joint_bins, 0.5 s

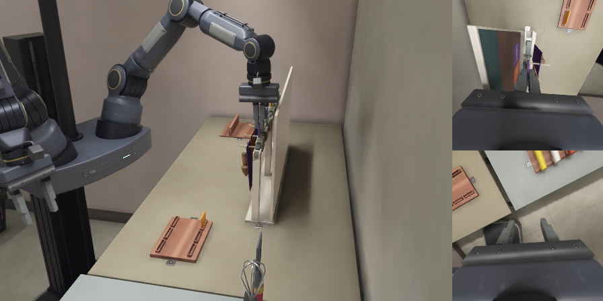R joints 5 8 -24 123 -14 27 -21, 366 -370 222, 25 0 -97, 1 -100 0, 54. L joints -4 41 0 67 -22 73 -58, 588 222 297, 4 1 -100, -93 -37 -4, 4. Torso joints 567. Base. Camera 1155 -795 717, -51 76 -40, 83 56 0

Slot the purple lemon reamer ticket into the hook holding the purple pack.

128 128 128 128 128 128 128 125 128 127 128 127 128 130 128 13 128 128 128 128
